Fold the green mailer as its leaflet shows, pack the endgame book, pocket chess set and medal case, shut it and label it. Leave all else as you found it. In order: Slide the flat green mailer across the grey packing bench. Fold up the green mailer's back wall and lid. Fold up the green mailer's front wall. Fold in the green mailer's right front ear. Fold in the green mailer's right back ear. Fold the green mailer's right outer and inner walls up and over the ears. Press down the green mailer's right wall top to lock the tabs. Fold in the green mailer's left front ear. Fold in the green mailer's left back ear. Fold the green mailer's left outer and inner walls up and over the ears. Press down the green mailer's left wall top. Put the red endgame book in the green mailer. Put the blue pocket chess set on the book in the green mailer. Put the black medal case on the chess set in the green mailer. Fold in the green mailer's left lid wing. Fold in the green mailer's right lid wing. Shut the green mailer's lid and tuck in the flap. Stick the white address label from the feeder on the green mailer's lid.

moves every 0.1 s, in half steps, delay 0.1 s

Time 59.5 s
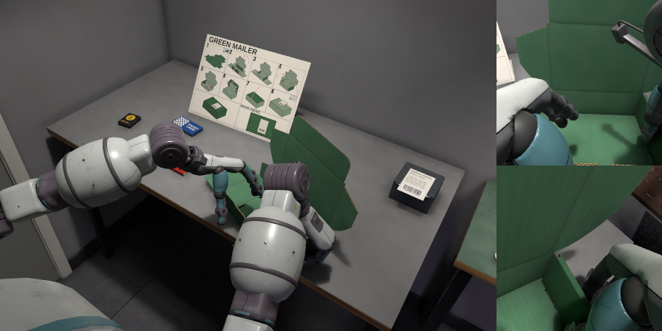C542 R537715410477597510586525456004t525542653i529572651m506559653e492687311 L498693431533588466434495425119t522514652i530370654m505370655e354672400

L500498500
Rt491522492i500494498m502482488
hold
R499506498501498502500
R499506498501492502500
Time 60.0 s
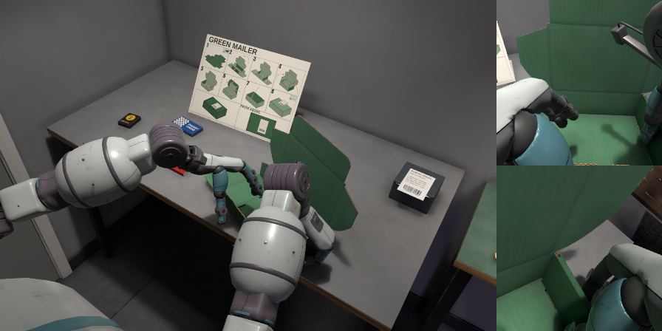C542 R537715410477597510586525456004t525542653i529572651m506559653e492687311 L498693431533588466434495425119t522514652i530370654m505370655e354672400

R501506497500486500500
R503506495500482500500
R505506496500478500500t490523492
R505506496500476500500
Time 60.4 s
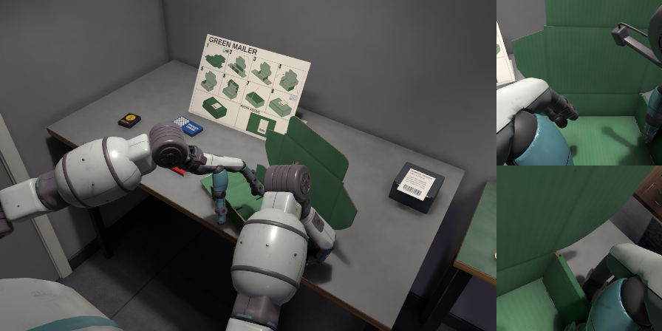C542 R537715409476597508589525463004t525542653i529572651m506559653e493687309 L498693431533588466434495425119t522514652i530370654m505370655e354672400

R503506497501474502500
R501506497501474502500 L500502500
R501506497500476500500
R500506500497478497500
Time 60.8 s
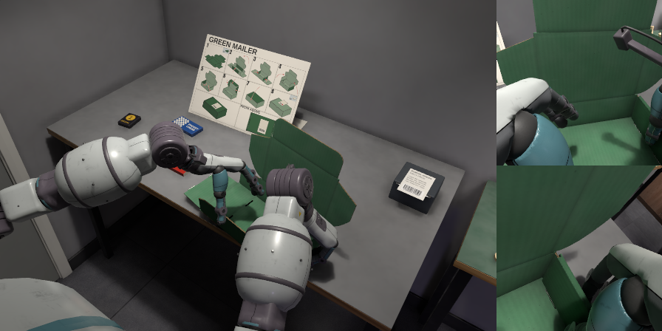C542 R538715408475597504594525479004t524542653i529572651m506559653e497687305 L498693431533588466434495425119t522514652i530370654m505370655e354672400

R497506503494480494500e522496491
R497506503494488496500t489523491i500493498m502483489
hold
R499506498500498500500
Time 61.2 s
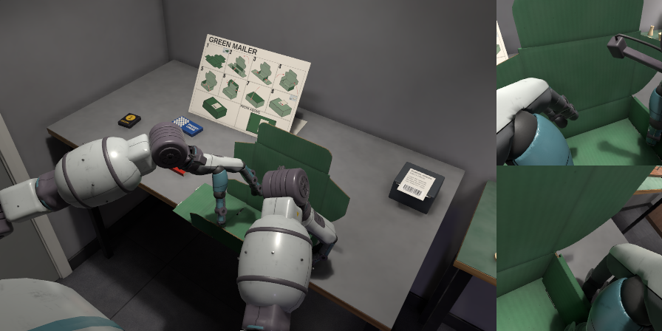C542 R538715409478598498597521490004t524542653i529572651m506559653e501687304 L498693431533588466434495425119t522514652i530370654m505370655e354672400

L500500500
Rt492519493i501494498m502486491 L496500501502498499500t500499500i500504501m500501500
Rt496508497i500498499m501494496 L461502504508490493500t500496501i500507501m500504500
R500504500t500499500i500501500m500501500 L415506509518482486500t500493501i500510501m500507500
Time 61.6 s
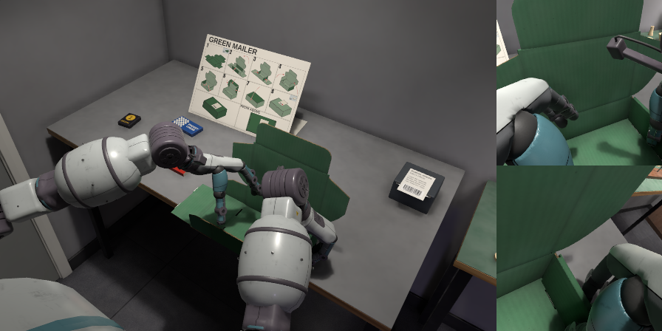C542 R538715409479598498597521491004t524542653i529572651m506559653e501687303 L498693431533588466434496425119t522513652i530371654m505370655e353672400

L385506510523476480500t500491501i500510500m500510500e362502431
R496502499m500501500 L382504511525476479500t500489501i500510500m500511500e355482435
Rt499500500i500501500m500501500 L394518511523476480500t500489500i500510500m500511500e373480432
R500500500t499498500i500503500m500502500 L411536512522478482500t499489500i500510500m500511500e407504408
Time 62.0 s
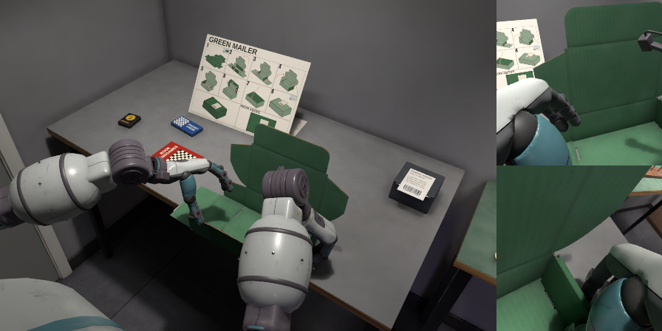C542 R538715409478598498597521491007t525540653i529573651m506561654e501687303 L478694434548587486447515417101t522503653i530384655m505381655e328672388

R500500500t498494499i500509501m500508500 L444564510518484486500t500490500i500504500m500510500e460540389
Rt497493500i500515503m500516502 L480580509513490489500t500496500i500504500m500505500
R500498500t497495500i501512503m500515501 L498568507507494496500t500496500m500504500
Rt498499500m500513500 L501532504504496499500i500503500m500501500
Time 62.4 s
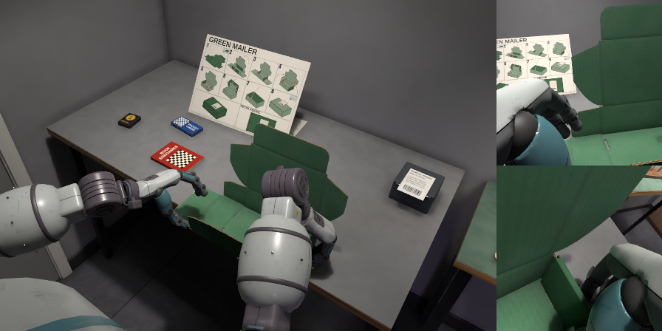C542 R538714409478598498597521491020t523535653i529582652m506568654e501687304 L466705437558582502459531414079t522492653i530393655m506393655e317676369

R501498502t499502500i501501501m500507500 Lt500501500i500499500
R498500501t500502500 Lt500499500i501500500
R497498499i500498500 L499502498
Ri500498500 Lt500499500
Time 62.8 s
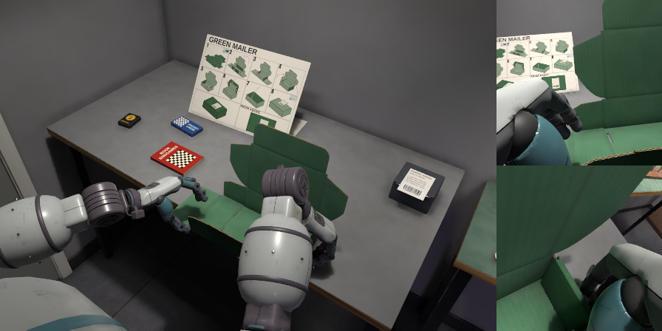C542 R538714409478598497597521491030t521534653i530588654m505581655e501687304 L466708438558581505461533414077t521491653i530394655m506394655e318679365

R500498500i500497500
R500498500i500497500 Li499500500
R496480501498512488500i500497500
R492458502495528472500i500497500e480494528
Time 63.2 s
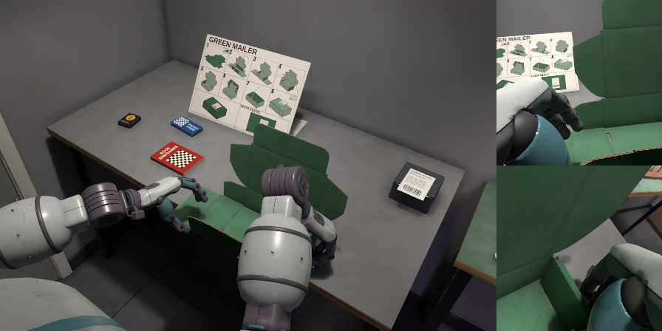C542 R538713409478598497597521491028t522535653i530585654m505581655e501687304 L466709438558581505461533414076t521490653i530394655m506394655e318679365

R489446506494534462500i500497500e426500551
R489448504492534463500e390504563
R486456502493534465500e387500562
R501462496492528469500i500499500e426494543
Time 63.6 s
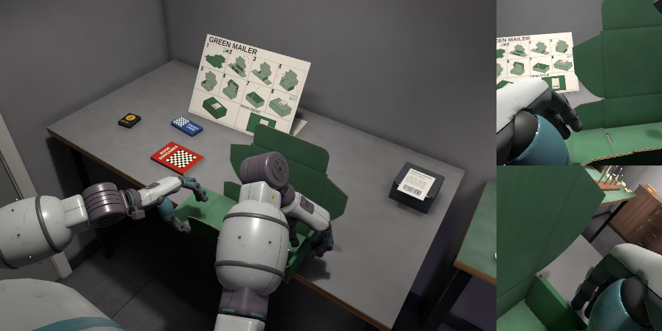C542 R537704409500600497595499470027t522535653i530582654m506582655e488687313 L466709438558581505461533414076t521490653i530394655m506394655e318679365

R517470486493518477500e463494522
R520486483496510487500e487498506
R510496491
hold
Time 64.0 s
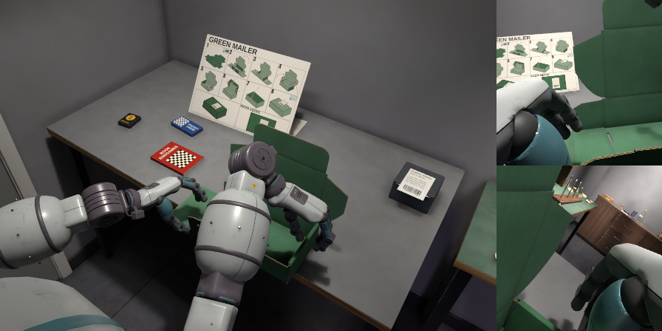C542 R540697407515599493588484456026t522535653i530581654m505582655e477686319 L466709438558581505461533414076t521490653i530394655m506394655e318679365

hold
hold
hold
R502500499
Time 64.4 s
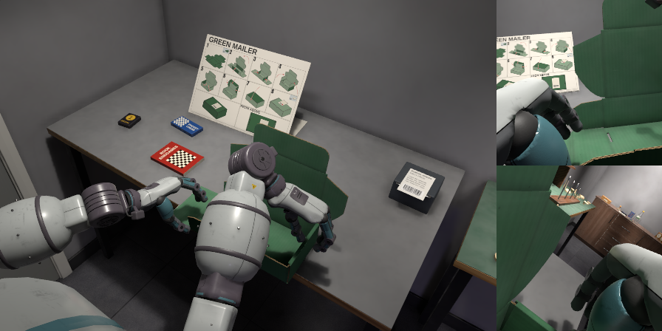C542 R540697407516598492588483456026t522535653i530581654m505582655e477686319 L466709438558581505461533414076t521490653i530394655m506394655e318679365

R502498499
hold
hold
hold
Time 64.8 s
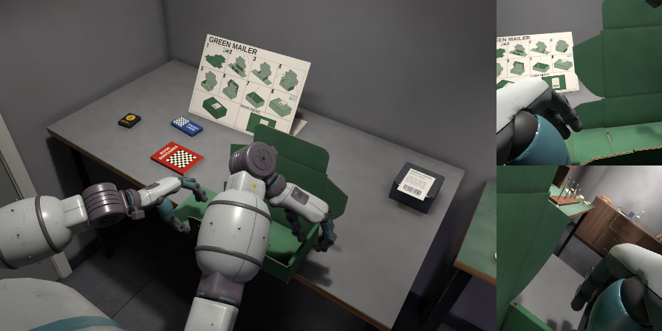C542 R540697407516598492588482456026t522535653i530581654m505582655e478686319 L466709438558581505461533414076t521490653i530394655m506394655e318679365

R505504496500498500500
R510510493e518506484
R508514493500498500500e524506482
R505516496e520504485
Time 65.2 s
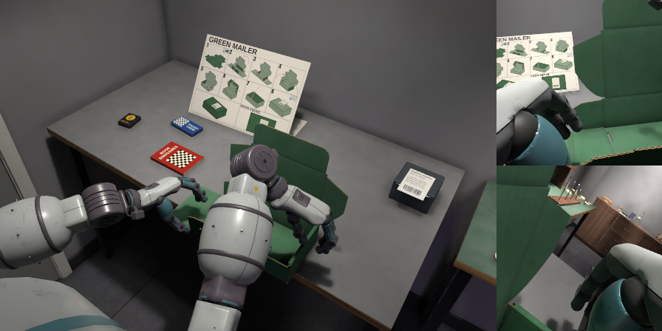C542 R541698406516598492589482457026t522535653i530581654m505582655e479686317 L466709438558581505461533414076t521490653i530394655m506394655e318679365

R502516499e515502489
R500522500e511504490
R500526500t500498501e509504489
R504532499t500495502e509506489
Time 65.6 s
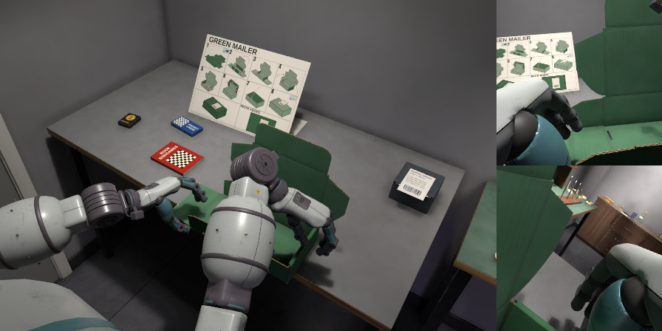C542 R541699406516598493589483457021t521540652i530581654m505582655e483687315 L466709438558581505461533414076t521490653i530394655m506394655e318679365

R504530499t500491503
Rt501487503
Rt500489502
Rt500499500
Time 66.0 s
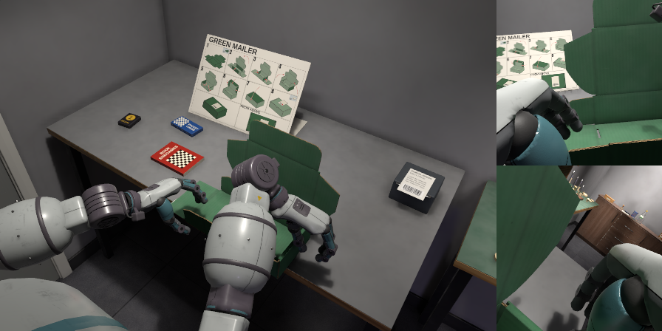C542 R542704405515599492589483458028t521533654i530581654m505582655e484688314 L466709438558581504461533414076t521490653i530394655m506394655e318679365

Rt500502499
Rt500503499
hold
R499502498t500501500
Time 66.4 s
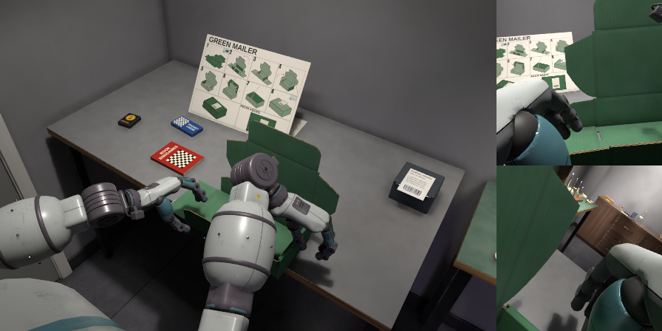C542 R541703406516598492589482457027t521534653i530581654m505582655e484687314 L466709438558581505461533414076t521490653i530394655m506394655e318679365

hold
hold
hold
hold
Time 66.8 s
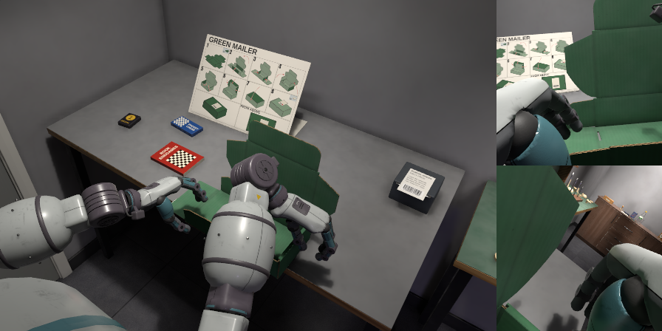C542 R541703405516598492589482457026t522535653i530581654m505582655e484688314 L466709438558581505461533414076t521490653i530394655m506394655e318679365

R498482501e486498509
R496466501e472496517
R483466507500502500500e460494526
R472484511500504500500e454494526 L498502501
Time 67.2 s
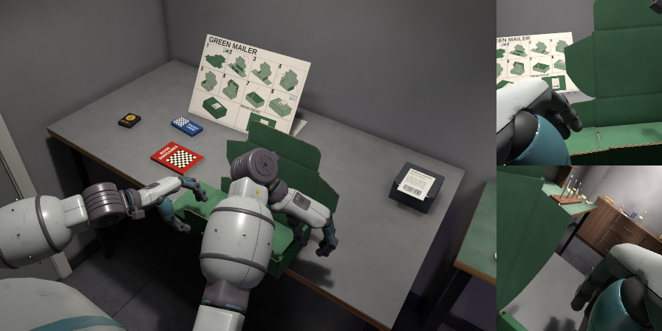C542 R541698406516598493589483457026t522535653i530581654m505582655e481687315 L466708438558581505461533414076t521490653i530394655m506394655e318679365

R470498512499506498500e459494522
R478504509e473496513
R489512504e489500504
R496518501498502501500e501502497
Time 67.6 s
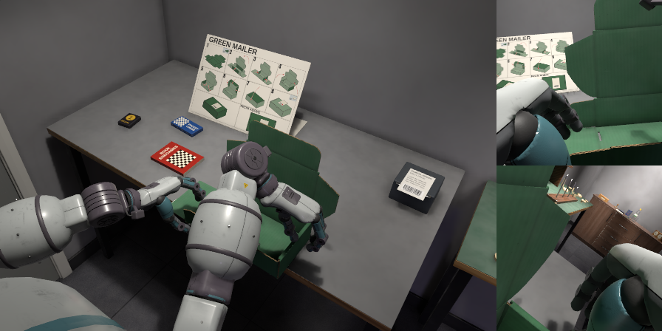C542 R535698408516598492587482455026t522535653i530581654m505582655e473686320 L466709438558581505461533414076t521490653i530394655m506394655e318679365

R500518500e509502495
R502520499e508504491
R504520499500500500500e505504490
Rt500496501
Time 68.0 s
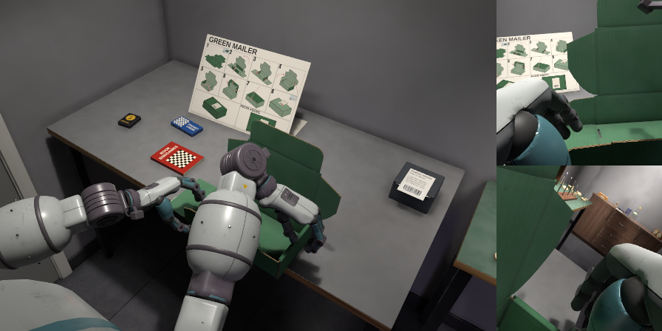C542 R535699408515599492587483454022t521539652i530581654m505582655e474686320 L466709438558581505461533414076t521490653i530394655m506394655e318679365

Rt500494502
Rt501493502
Rt501492503
R502516499t501491503
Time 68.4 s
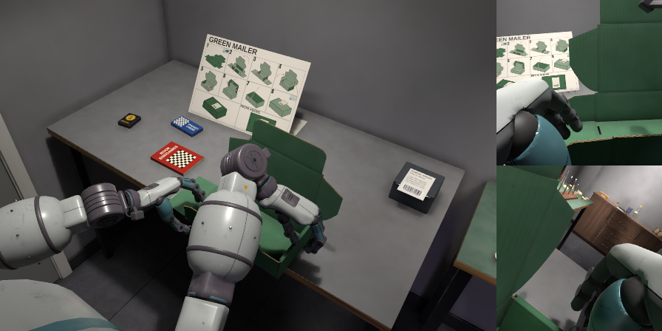C542 R535699408515599493587483454022t521539652i530581654m505582655e474686319 L466709438558581505461533414076t521490653i530394655m506394655e318679365

Rt501490503
R504518499t501490502
hold
R504516499
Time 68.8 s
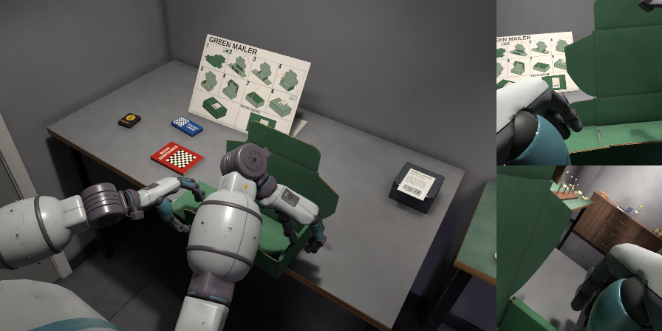C542 R535699408515599493587484454024t522537653i530581654m506582655e474686319 L466709438558581505461533414076t521490653i530394655m506394655e318679365

R504508499t500491501e494502500
R502496499e489500506
R500484500t500492501e486496509
R501474502t500498500e487494513
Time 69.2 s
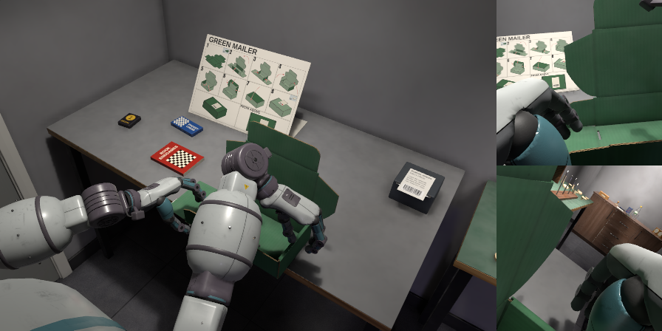C542 R535699408515599492587483454031t522530654i530581654m505582655e472686320 L466709438558581504461533414076t521490653i530394655m506394655e318679365

R500480500t500505499e492494509
Rt500506499
Rt500505499
hold
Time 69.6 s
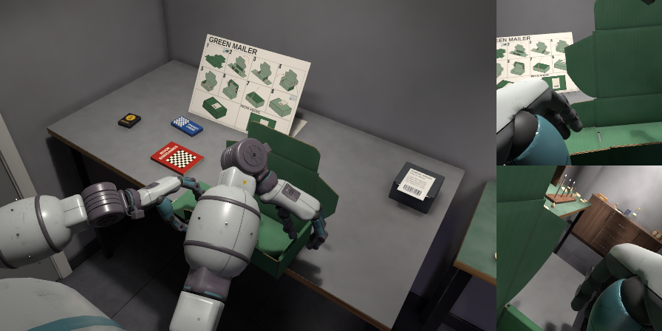C542 R535695408516598492587483454028t522533653i530581654m506582655e471685321 L466708438558581505461533414076t521490653i530394655m506394655e318679365

hold
hold
R499502503
hold
R501502502
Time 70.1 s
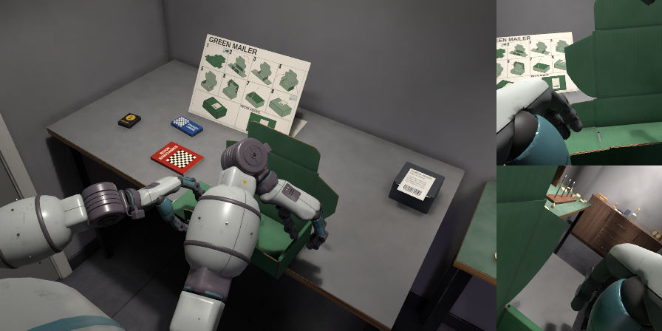C542 R535695408516598492587482454027t522534653i530581654m506582655e471685321 L466708438558581505461533414076t521490653i530394655m506394655e318679365

hold
hold
hold
R485500511506478506500e529512472
R469500521510454511500e564522444
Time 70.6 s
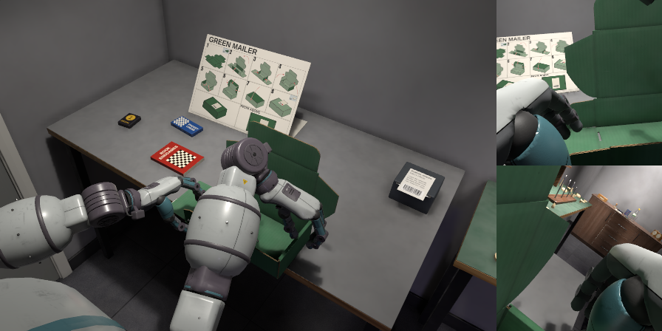C542 R535695408516598492587482454027t522534653i530581654m505582655e471685322 L466709438558581505461533414076t521490653i530394655m506394655e318679365

R468502519513442515500e584522427
R473502515516440516500e565522427
R476500516516438518500e539520433
R474502517516436518500e524520438
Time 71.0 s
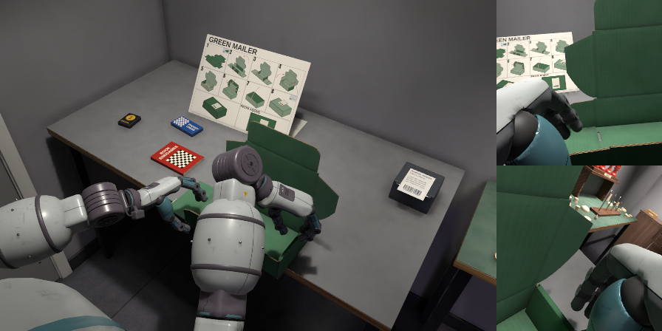C542 R529695413508600505599493488027t522534653i530581654m506582655e485689309 L466708438558581505461533414076t521490653i530394655m506394655e318679365

R476498518518436517500e549510436
R478500518518438517500e593494430
R483498518518438517500e620478430
R482500516516438518500e600478438
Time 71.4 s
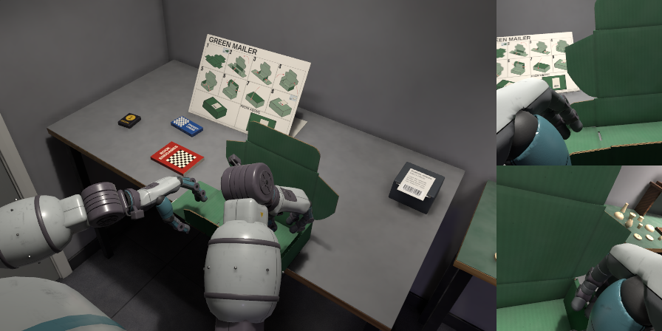C542 R523695417492599515594503533027t522534653i530581654m506582655e497691296 L466709438558581505461533414076t521490653i530394655m506394655e318679365

R478502518517438520500e566484451
R475502521517436520500
R478508522518436517500
R481524519516442518500
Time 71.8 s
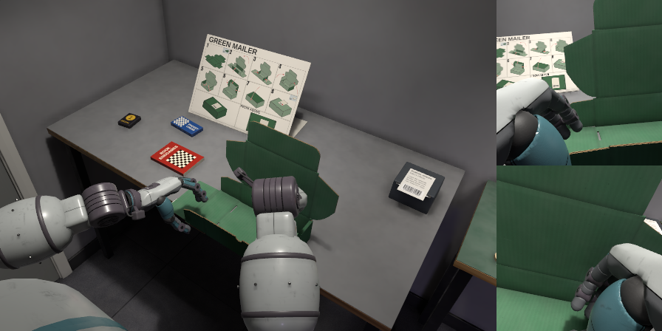C542 R518696421473595517569507572027t522534653i530581654m506582655e513687286 L466709438558581505461533414076t521490653i530394655m506394655e318679365

R489552512513462513500
R496576508507482508500
R498588501504494505500
R498580501
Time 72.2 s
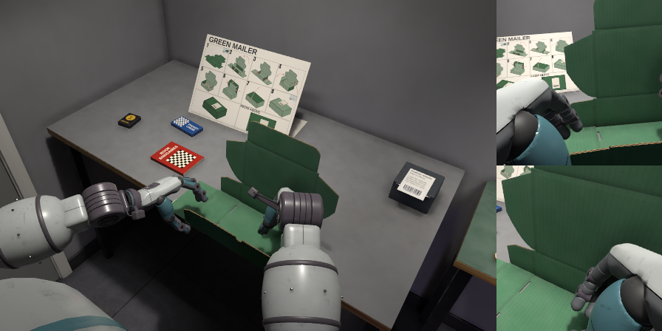C542 R514706424461591514544506589027t522534653i530581654m506582655e517685282 L466709438558581505461533414076t521490653i530394655m506394655e318679365

R499562498
R499542498
R502520499
R499518498
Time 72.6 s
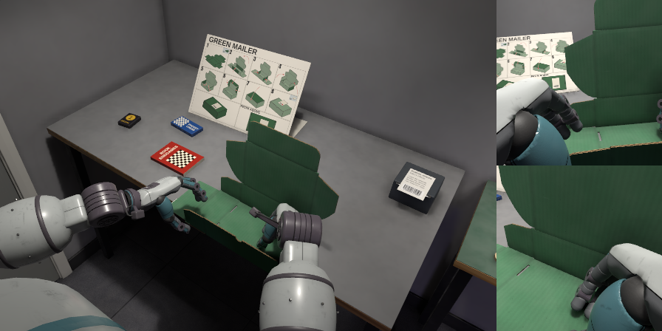C542 R514717425460590515544504590026t522534653i530581654m506580653e514687280 L466708438558581505461533414076t521490653i530394655m506394655e318679365

hold
R499516496m499503502
Rm499504503 L502498506
Rm499505503 L500496527500504500500
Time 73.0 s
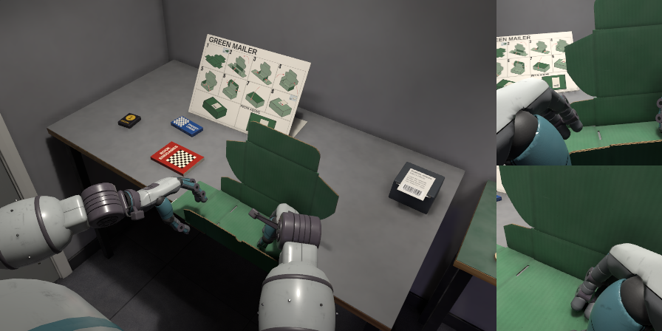C542 R514718425461591516544503590025t522534653i530581654m506579652e514687280 L466709438558581505461533414076t521490653i530394655m506394655e318679365

Rm499505504 L502496552498506501500
R499516498496500501500m499505504 L510498562498500501500
L520500561498494501500
Rm499506504 L534500548498488501500
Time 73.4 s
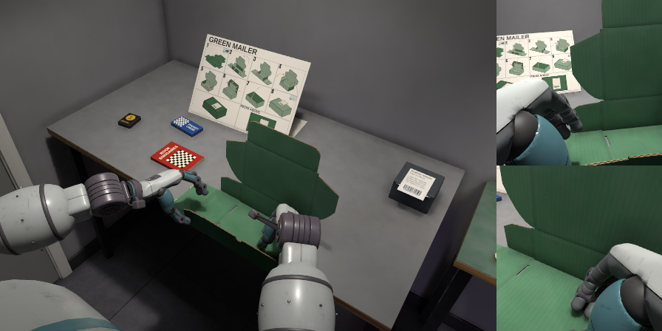C542 R514718425461591516544503590025t522534653i530581654m506579653e514687279 L466709446558581503459532414076t521490653i530394655m506394655e319675373

Rm499507505 L545496536500484500500
Rm499507505 L554498516500480500500
Rm498508505 L559498500502478499500t500498500
L553498476504478501500e585558432
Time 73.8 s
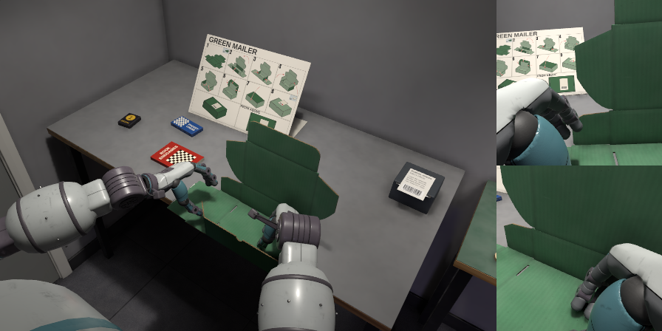C542 R514717425461591516544503590025t522534653i530581654m506579654e514687280 L475708454557581508468531410077t521491653i529394655m506394655e333683372

Rm498509504 L534498470503482501500t501497500e568548430
L490506507494496506500t502498500e520514479
Rm499510504 L448516555482512510500e460464564
Rm499509504 L443516590476524510500
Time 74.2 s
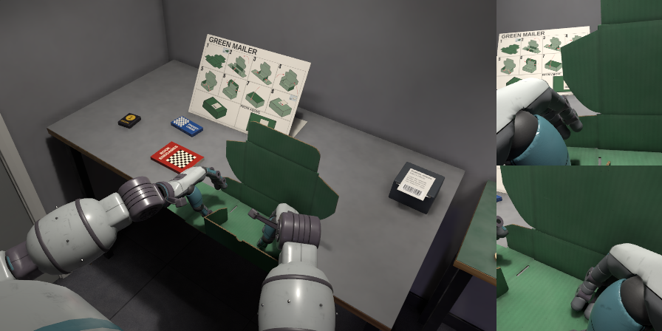C542 R514717424461591516543503590026t522534653i530581654m506580654e514687280 L481709451555583513477530407074t521488653i529394655m506394655e345691362

Rm499509504 L457518600474530511500t500501500
L486508595477534507500
L516500583480538504500e522422621
Rm498511505 L538494572482540502500t500501500m500501500e569458585
